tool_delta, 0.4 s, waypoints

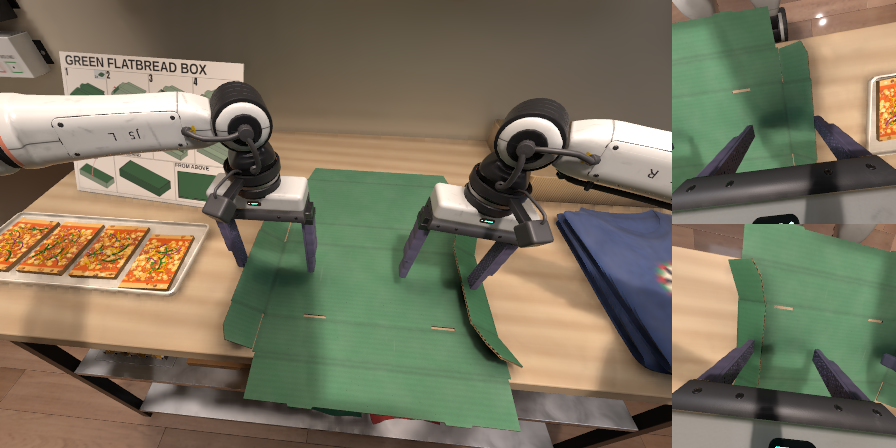R 173 412 294, -13 99 2, -99 -13 11, 109. L -103 410 322, 1 100 0, -100 1 10, 111. Base. Head 5 45. Camera 456, 0 71 71, 100 0 0

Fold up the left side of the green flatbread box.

R500502512495500499499 L499473487504500500497
